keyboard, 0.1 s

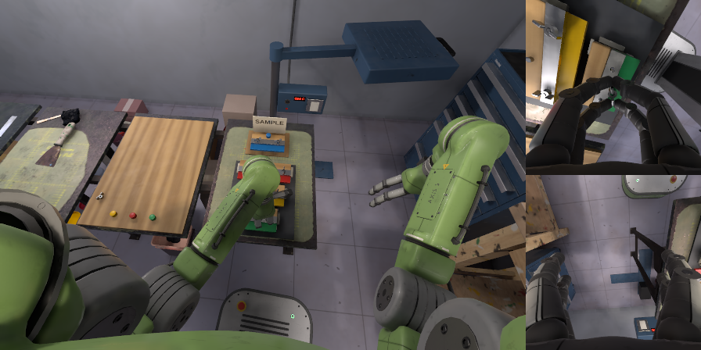R 374 576 274, 0 100 0, -99 0 17, 126, tips 18 -74 147, 18 74 147, -18 74 147, -18 -74 147. L -5 707 283, 0 100 -1, 25 0 -97, 0, tips 19 4 146, 18 -8 147, -18 -8 146, -18 8 146. Base. Camera 780, 0 85 53, 100 0 0

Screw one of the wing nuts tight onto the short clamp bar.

L> d6 f2 w1
